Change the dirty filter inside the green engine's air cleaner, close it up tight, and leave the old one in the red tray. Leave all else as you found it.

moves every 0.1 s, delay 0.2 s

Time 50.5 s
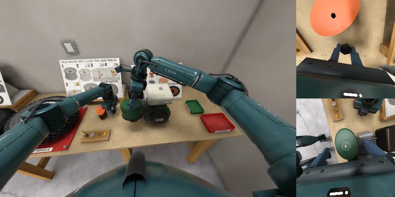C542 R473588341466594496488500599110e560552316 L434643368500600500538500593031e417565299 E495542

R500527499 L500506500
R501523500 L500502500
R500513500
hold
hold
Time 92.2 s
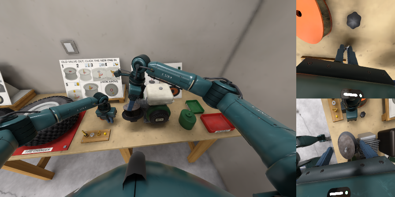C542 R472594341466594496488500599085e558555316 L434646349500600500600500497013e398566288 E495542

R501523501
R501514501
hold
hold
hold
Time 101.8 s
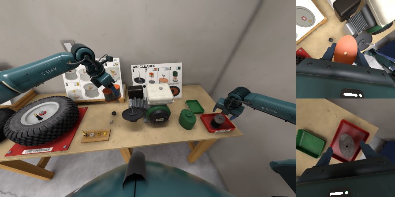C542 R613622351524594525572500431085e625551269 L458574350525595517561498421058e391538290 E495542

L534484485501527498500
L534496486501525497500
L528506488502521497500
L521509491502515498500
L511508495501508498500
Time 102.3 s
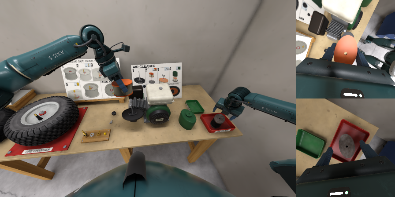C542 R613622350524594525572500431085e625551269 L474567343533594506522498403058e400537296 E495542

L504503498
hold
hold
hold
L500510501
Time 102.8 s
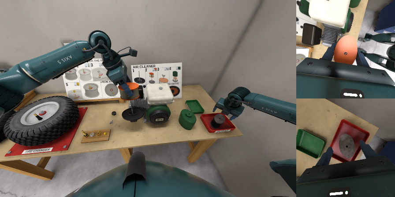C542 R613622350524594525572500431085e625551269 L478570341536593504512499401058e401538296 E495542

L500521501501500501500
L499530500
L500532500
L500530500
L500525500
L500516500
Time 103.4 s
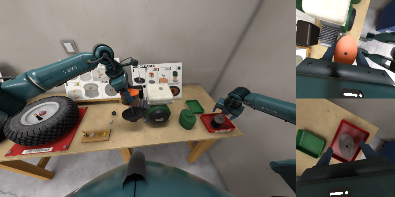C542 R613622350524594525572500431085e625551269 L478584341535594504512500401058e400545295 E495542

L499512500
L499508500
L500508500
hold
hold
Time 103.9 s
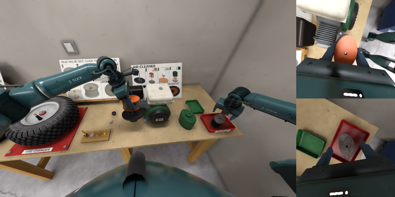C542 R613622350524594525572500431085e625551269 L478590341535594505512500401058e399548295 E495542

hold
L500510500
L500521500
L500525500
L499523500
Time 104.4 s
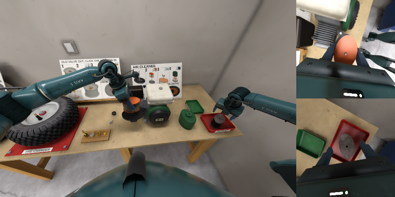C542 R613622350524594525572500431085e625551269 L478596341535594504512500401058e399550294 E495542

L499518500
L500513500
L500506501
hold
hold
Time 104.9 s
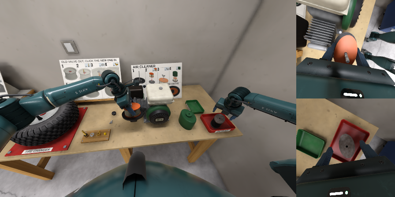C542 R613622351524594525572500431085e625551269 L478603342536593504512500401058e399554294 E495542

L500502500500500501527
L500501500
hold
L500496500
L500487500
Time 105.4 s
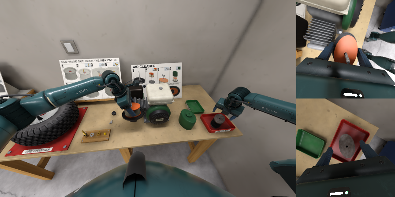C542 R613622350524594525572500431085e625551269 L478603341535594504512500401084e399554294 E495542

L500476500
L499466500
L497461499499499500500e498479502
L485467495498495501500e491480497
L472479491496490503500e481484489
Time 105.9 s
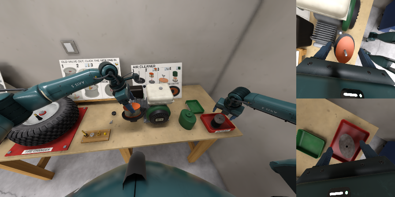C542 R613622351524594525572500431085e625551269 L477588341535594504513500401085e399548295 E495542

L462496488495486504500e477493484
L458507487494484505500
L459516489494483505500
L463520493495484505500
L468524498496484506500
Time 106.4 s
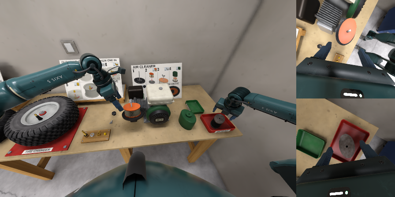C542 R613622351524594525572500431085e625551269 L457589335526597504540493409085e387545286 E495542

L472528502496484506500
L476534507496483506500
L480538511497483505500
L484540514497484505500
L486541515497484506500
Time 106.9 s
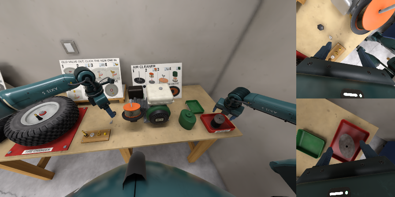C542 R613622350524594525572500431085e625551269 L445604338516599503564492423085e384549282 E495542

L486541515498483506500
L485541515498483506500
L485540515498484505500
L486538514498485505500
L489532512499487504500
